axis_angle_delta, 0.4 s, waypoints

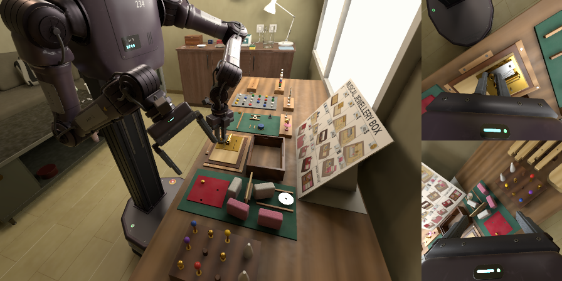R 439 -182 230, 56 7 -82, -36 -88 -32, 110. L 346 133 47, 0 0 -100, 42 91 0, 20. Base. Camera 674 -489 550, -42 69 -59, 87 49 -5

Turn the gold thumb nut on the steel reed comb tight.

right position: 0.0 0.0 0.0
left position: 0.0 0.0 0.0; rotation: 0.00 0.01 1.00 22.1; gripper: 1.4
base: 0.0 0.0 0.0
